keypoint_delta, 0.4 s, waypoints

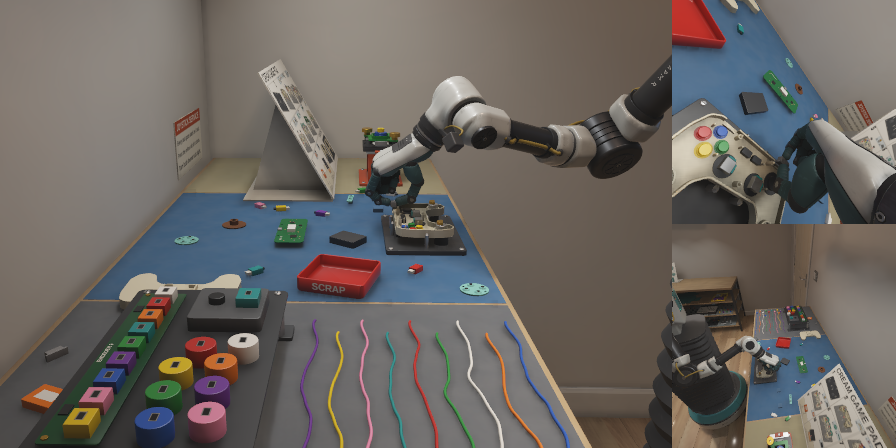R 103 332 1121, 1 97 24, -100 0 3, 0, tips 17 35 106, 19 57 107, 7 44 70, -10 41 62, -21 40 56. Base. Camera 372, 0 31 95, 100 0 0

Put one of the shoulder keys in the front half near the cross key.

R501503500500500501500500502t500501500i500498499m500500500r500500501l500500500 B500500500
